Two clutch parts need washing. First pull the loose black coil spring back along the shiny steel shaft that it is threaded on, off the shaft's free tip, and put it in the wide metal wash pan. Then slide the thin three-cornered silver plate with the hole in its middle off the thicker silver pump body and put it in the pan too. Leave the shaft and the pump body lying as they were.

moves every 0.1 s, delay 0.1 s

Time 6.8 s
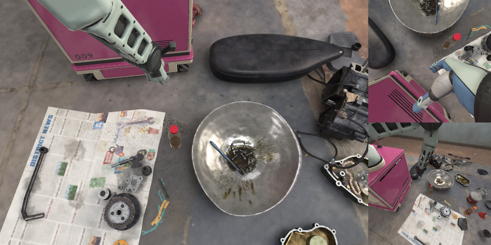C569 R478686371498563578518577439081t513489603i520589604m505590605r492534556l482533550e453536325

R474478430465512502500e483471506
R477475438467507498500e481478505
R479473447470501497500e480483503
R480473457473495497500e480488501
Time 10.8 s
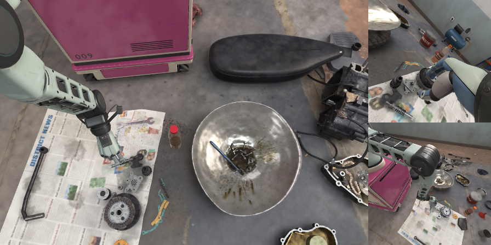C569 R440726305507599490535488407039t513514605i520565605m505565605r492534556l483533550e418578317

R496540495
R498535497
R499527498
R500520499
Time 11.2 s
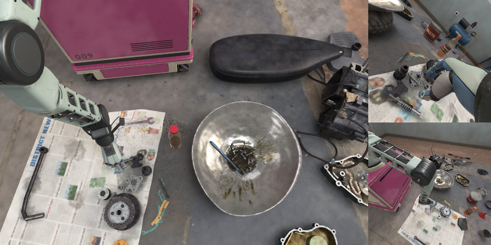C569 R438745303507600493535491407039t513514605i520565605m505565605r492534556l483533550e417596320

R500510499
R500502500
hold
hold
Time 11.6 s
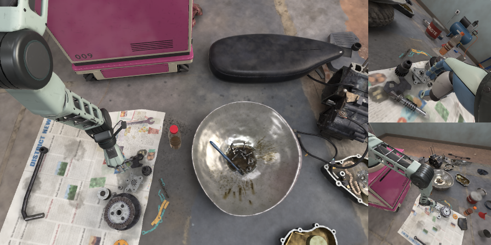C569 R438751303507600493535491407039t513514605i520565605m505565605r492534556l483533550e417601321

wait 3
R495506505
R489515510
R487522512501501500500
R488525510
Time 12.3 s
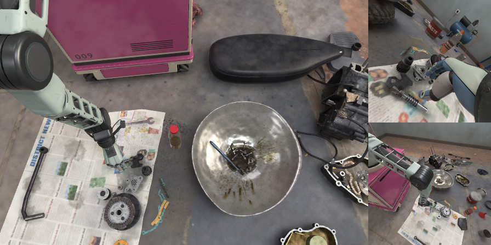C569 R436754305507600493535491407039t513514605i520565605m505565605r492534556l483533550e416605322

R492528507
R496527503
R498522502
R499516501
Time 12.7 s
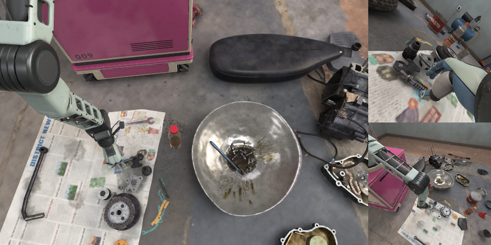C569 R432766308507600494534492406039t513514605i520565605m505565605r492534556l483533550e414616327

R500508499
hold
hold
hold
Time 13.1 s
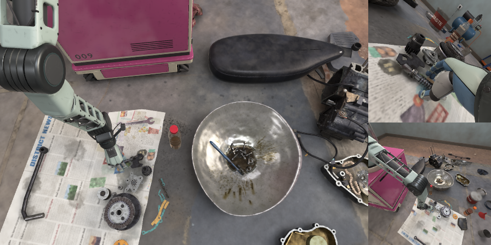C569 R432771308507600494534492406039t513514605i520565605m505565605r492534556l483533550e414621329

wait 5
R500499499t500502500i500499500m500499500r500500499
R501500499t500507499i500496499m500496499r500500498l500500499
R501500499t500502500i500499500m500499500r500500499l499500500
Rt500506499i500497499m500497499r500500499l500500499
Rt500501500i500499500m500499500r500500501l500500501
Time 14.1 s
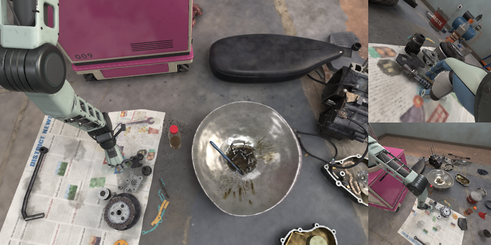C569 R432771308507600493534492406032t513518604i520563605m505563605r492534555l482533550e414621329

Rt500499500
Rt500502501i500498501m500497501
Rt500503500i500496500m500496500
Rt500504500i500496500m500495500
Rt500505500i500495500m500495500
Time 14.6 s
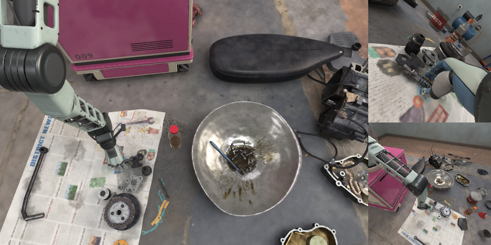C569 R432771308507600493534492406026t513521605i520559605m505559605r492534556l482533551e414621329

Ri500496500m500495500
Rt500504500i500496500m500495500
Rt500504500i500495500m500495500
Rt499500500i500495500m500499500
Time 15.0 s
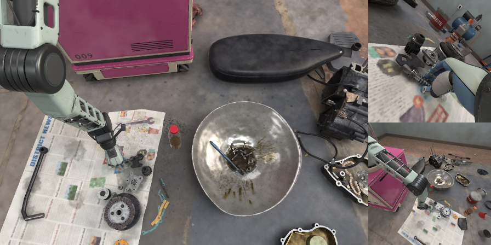C569 R432771308507600493534492406017t513525605i520554605m505554605r492534556l482533551e414621329

Ri500495500
Rt500505499i500499500m500498499l500500499
Rt501511497i499498499m500495498r500500498l500500498
Rt501514496i499497498m500494498l501500498
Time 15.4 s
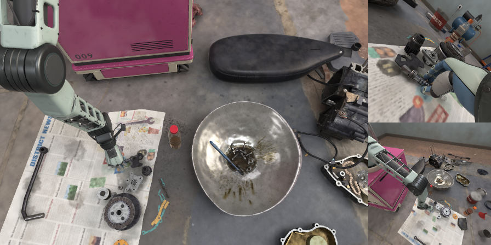C569 R432771308507600493534492406016t513524605i520552606m505553605r492534556l482533550e414621329

Rt501512497i499496498r500500497l501500498
Ri499494498m500494498l501500498
Rr500500498
Rm499493498r500500498l500500498
Ri500495499r500500498l500500498
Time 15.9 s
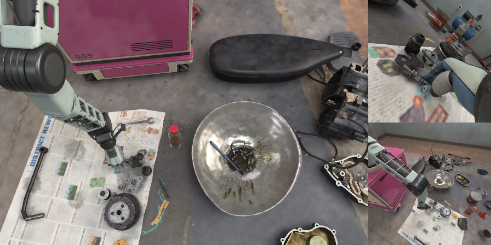C569 R432771308507600493534492406014t513526605i519552605m506553605r492534552l483533547e414621329

hold
Rr500500498l500500498
R497500499
R493500498
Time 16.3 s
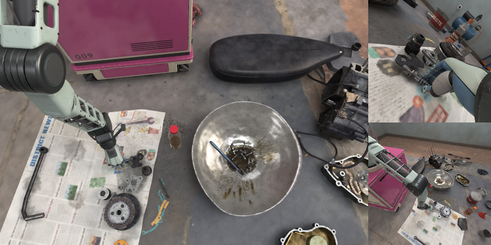C569 R432771308507600493534492406014t513526605i520552605m505552606r492534550l482533545e414621329

R489499496m500494497r500501498l500501499
R485499495
R483499494
R482499494
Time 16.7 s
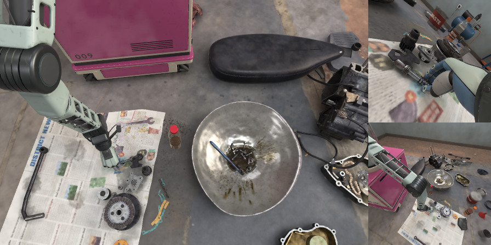C569 R427771306507600493534492406014t513526605i520552605m505552605r492534548l482534544e411621329

R480499493
R479499492r499501499l500501499
R479499492
R478499492
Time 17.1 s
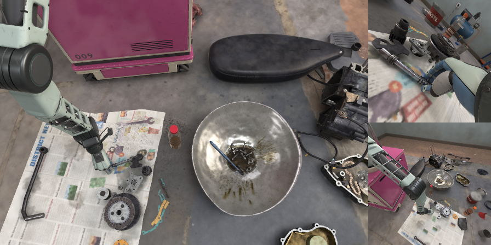C569 R418771303507600493534492406013t513526605i520552605m505552605r492535547l482534543e406621330

R480499493
R479498493
R480497493
R481495493
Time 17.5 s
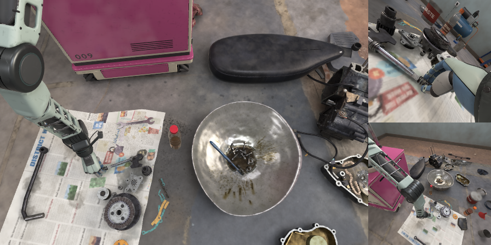C569 R409771299507600493534492406013t513526605i520552605m505552605r491535547l482535543e400621331

R486488495
R493481497
R497479499
R497480499
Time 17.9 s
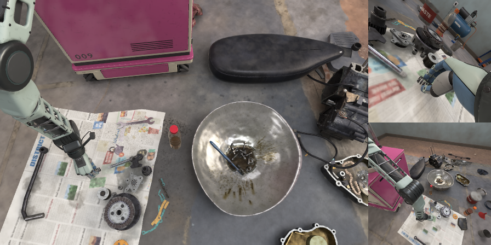C569 R404765297507600493534491406013t513526605i520552605m505552605r491535547l482535543e397617330

R498487500
R500494500
hold
R500498500
hold
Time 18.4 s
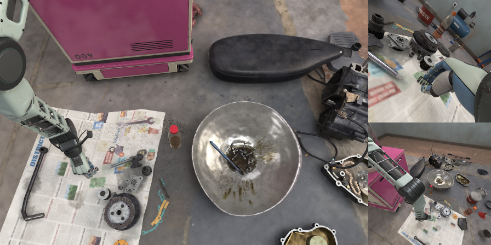C569 R404761297507600493534492406013t513526605i520552605m505552605r491535547l482535543e396611328

R504492500499500501500
R510483499497500501500
R516475499494500501500
R521471500492500501500
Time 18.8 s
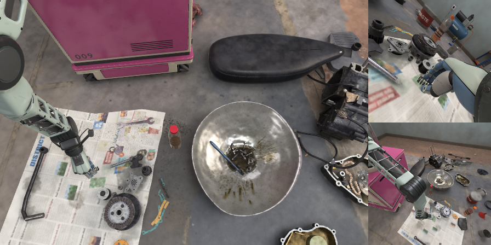C569 R406756297506599490534489407013t513526605i520552605m505552605r491535547l482535543e397608326

R524468500488500501500
R526468502484500501500
R528470503483500501500
R530471502482500501500
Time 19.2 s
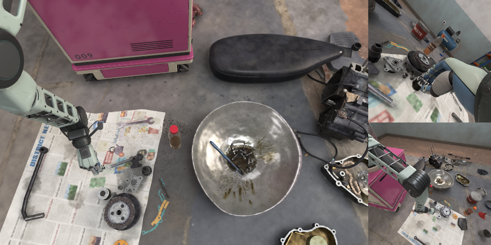C569 R417743296504596471535471411013t513526605i520552605m505552605r491535547l482535543e402600323

R533471503482499500500i499495498m500495498r500501500
R538470504483499499500
R540470504488498498500
R544471504493497497500
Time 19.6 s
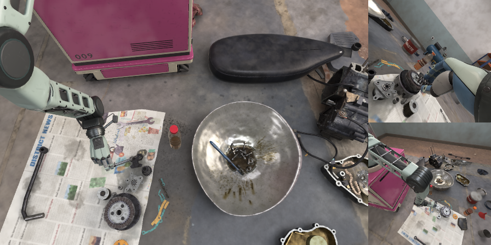C569 R433729297505585448535450421013t513526605i520552605m505552605r491536547l482535543e409599321

R545473504497497497500
R546475504499496496500
R547478505500496496500
R547480505501496496500
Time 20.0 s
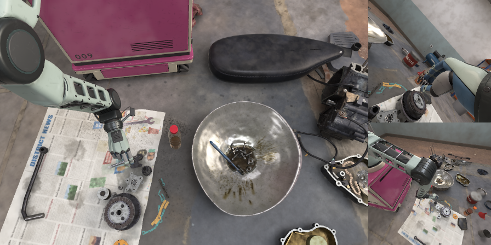C569 R453718298512583445537445425013t513526605i520552605m505552605r491536547l482535543e418592319

R549483506501495496500
R550484506501495496500
R549487507501496496500
R550489507501496496500
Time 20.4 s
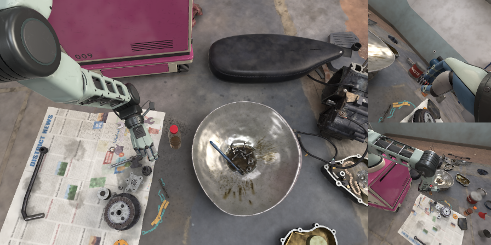C569 R474711301520583448539444426013t513526605i520552605m505552605r491536547l482535543e428587318

R552492507501495496500
R551494508501495496500
R550497509501496496500
R551499509501496497500
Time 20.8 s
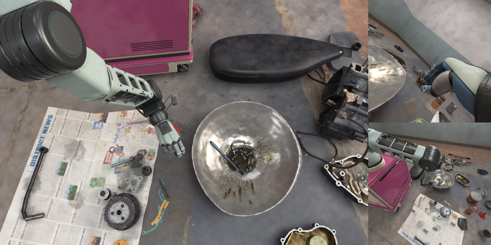C569 R498708304529582451540443428013t513526605i520552605m505552605r491536547l482535543e440587319

R551502509501495497500
R551504509501495497500
R549507509501496497500
R549510510501496497500e525518511
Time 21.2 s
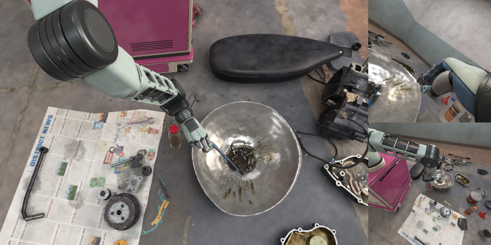C569 R520710308535582454542442430013t513526605i520552605m505552605r491536547l482535543e453590322

R548514511502496497500e524521513
R548516510501496497500t500512496m500496499e526522515
R546519510502496498500e526523517
R544523510505495499500e524523518
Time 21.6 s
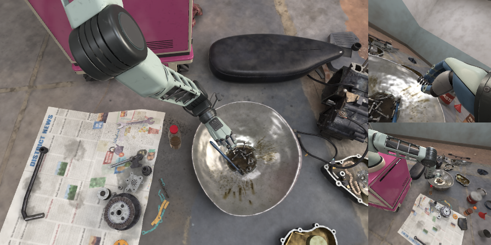C569 R542718313541581459544442431013t513526605i520552605m505552605r491536547l482535543e464599328

R542525510508493500500
R541529509511492500500
R536532508513492501500t500510497m500494498
R532535508513493502500
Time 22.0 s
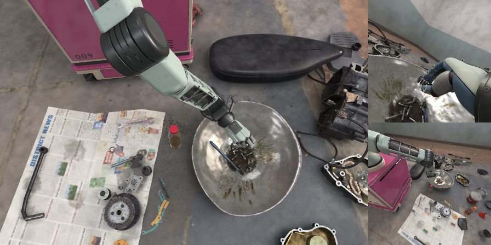C569 R560731317545586474551452429013t513527604i520552605m506553606r491536547l482535543e474609336

R527534507512494503500
R521532506509496502500
R516528505506497501500
R511524505504498501500
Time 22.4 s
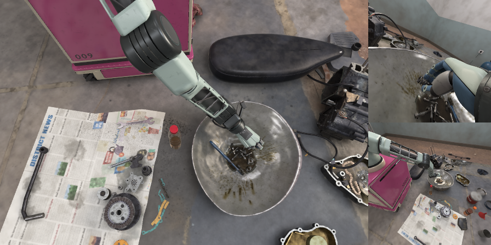C569 R571746321543590492558466426013t513527604i520552605m506553606r491536547l482535543e481621346

R507519504502499501500
R505514503e513512518
R504506502t502510497m499493497e513504513
R502500500500500500500e506500505
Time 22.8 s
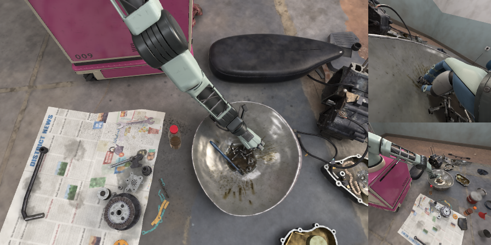C569 R574754323542591495560469426013t513527604i520552605m506553606r491536547l482535543e485630355

hold
hold
hold
hold
Rt500507498i499497499m500496498
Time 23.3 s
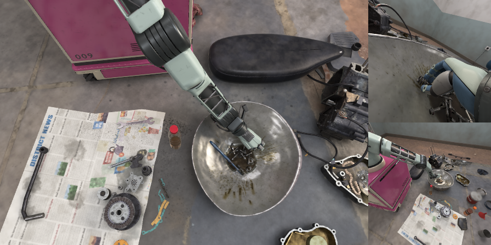C569 R574754322542591496560469426013t514527604i520552605m506552606r491536547l482535543e486630357

Rt500502500i500499500m500499500
Rt500499500i500501500m500501500
Rt500498500i500503500m500503500
Rt500497500i500504500m500504500
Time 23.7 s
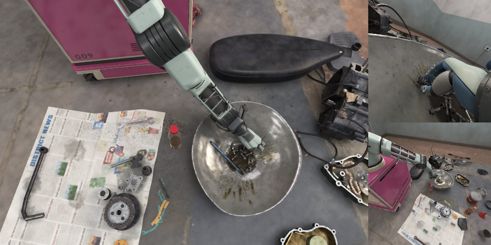C569 R574754322542591496560469426015t514525605i520553605m506553606r491536547l482535543e486630357

Rt500493500i500507500m500508500r500500501l500500501
Rt500486500i500515500m500515500r500498503l500499503
Rt499479500i500522501m500519500r500498505
Rt499475499i500526500m500525499r500499503l501498504
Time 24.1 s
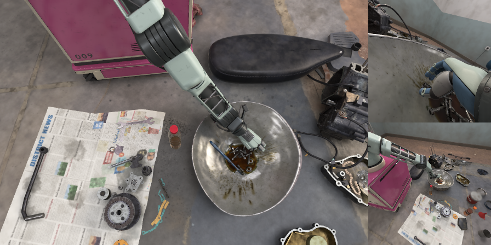C569 R574754322542591496560469426036t513516605i520564605m506564606r491535549l482534544e486630357

Rt500481499i500516500r500500502l500500503
Rt500488499i500509499r500500502
Rt500492499l500500502
Rt500493499r500500502
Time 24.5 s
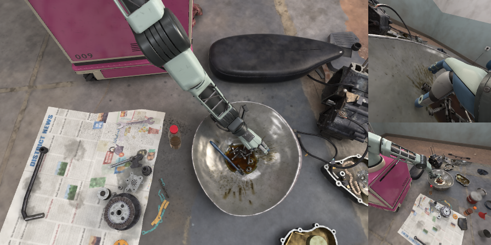C569 R574754322542591496560469426076t512497605i520585605m506585605r492534552l481534548e486630356

Rt501493498r500500502
Rl501500501
R500499502t501494498
R498496501t501493498r500500501
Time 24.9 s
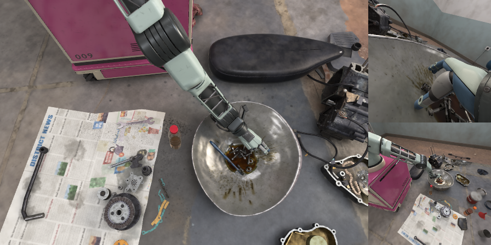C569 R574754322542591496560469426079t512494604i520586605m506586605r492534555l482533549e486630356

R494489500t502494498
R490481498498501499500t501499500
R485473497495501500500t500503501
R479467496492502500500t499504502
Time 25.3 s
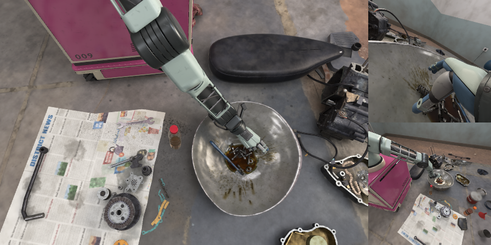C569 R571748322542590493559467426081t513489603i520586605m506586605r492534555l482533550e485624352

R472464494489502500500
R466463494485502501500
R463465493483502500500
R461467492484501499500
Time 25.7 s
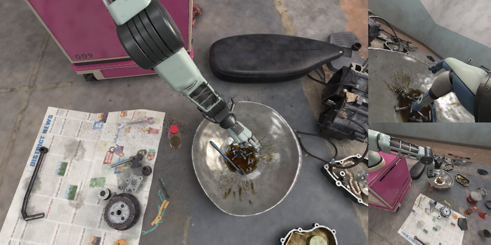C569 R558732319541588475557454433081t512492604i520586605m506586605r492534555l482533550e482608341

R458470491486499500500
R455473490488498502500
R455478489491497504500
R453480488493497506500
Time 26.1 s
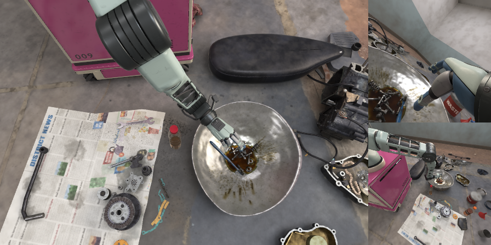C569 R539720314541582459559442444081t512492604i520586605m506586605r492534555l482533550e476597333

R452483488495496507500
R452487488495496507500
R451491487495496507500
R451494488495496508500
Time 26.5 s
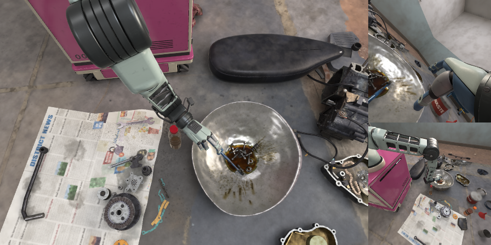C569 R518713308535582454568444453081t512492604i520586605m506586605r492534555l482533550e469586327

R449497488495497508500
R450501488496497508500
R451504487496496508500
R450508487496496509500
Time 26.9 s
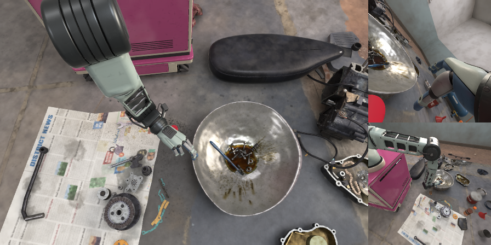C569 R495713302528582450577450460081t512492604i520586605m506586605r492534555l482533550e462582324

R452512488496497509500
R453516487498498510500
R457520488501500512500
R458523488502501514500
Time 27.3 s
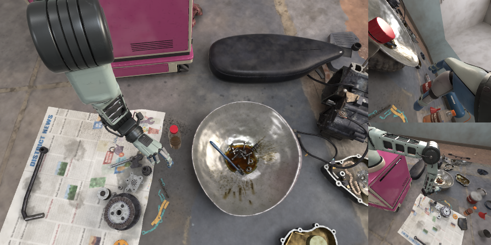C569 R474720296518584448585461466081t512492604i520586605m506586605r492534555l482533550e455584322

R462526489504503516500
R467529490505504517500
R471533491506505516500
R474535492506506514500
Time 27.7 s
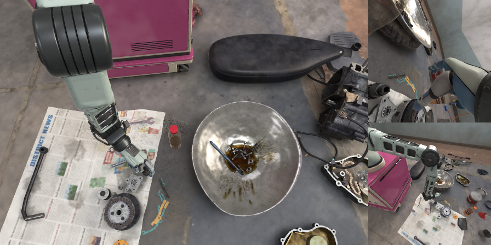C569 R457733292495589454591484461081t512492604i520586605m506586605r492534555l482533550e453589322

R479534494505505510500
R483532495504503506500
R488527496502502503500
R493518498
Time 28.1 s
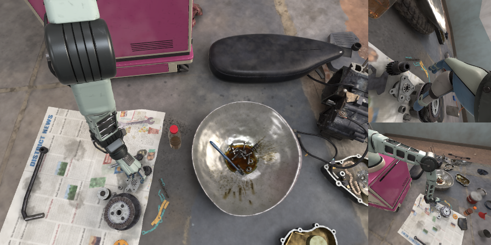C569 R447748290481590461589499455081t512492604i520586605m506586605r492534555l482533550e452599324

R497509500500501501500
hold
hold
hold
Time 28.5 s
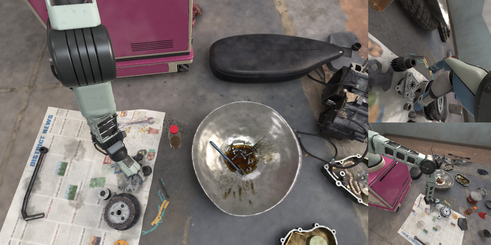C569 R446752290480590461589500454081t512492604i520586605m506586605r492534555l482533550e451604325

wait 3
R497506497m500498501
R495514493500499500500t500505502i500497501m500495501
R494520493t500502500i500498500m500499500
R494523493t500506502i500496501m500497500
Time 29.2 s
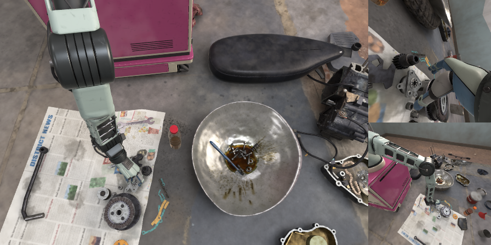C569 R445756288480590461589500454077t512494605i520585606m506583606r492534555l482533550e449608326

R495524495t500499500i500500499m500502500
R498521496
R499517497
R499512498i500501500
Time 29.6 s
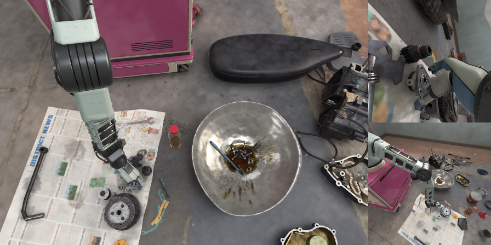C569 R443766286480590461589500454076t512495605i520583605m506584606r492534555l482533550e445619330

R499506499
hold
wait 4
R501499500t500501500i500499500
Rt500508502i499496501m500496500r500500499l500500499
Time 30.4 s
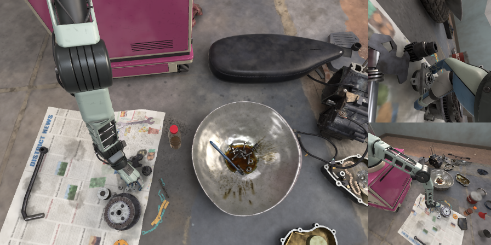C569 R443769285480590461589500454078t512494605i520584605m506584606r492534555l482533550e443623332

R501499500t500502500i500499500m500499500r500499500l500499500
Rt500509502i500496501m500495500r500500499l500500499
Rt500498499i500500499m499500500r500500501l500500501
Rt500503500i500498500m500497500r500501500l500501500
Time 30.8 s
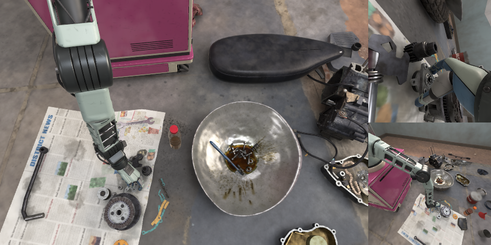C569 R443769285480590461589500454070t512499606i520582606m506582606r492534555l482533549e443623332

Rt500497498i500499499m500496499r500500501l500500501
Rt500500499i500496500m500495500
Rt500501499m500495500
Rt500503500i500496500
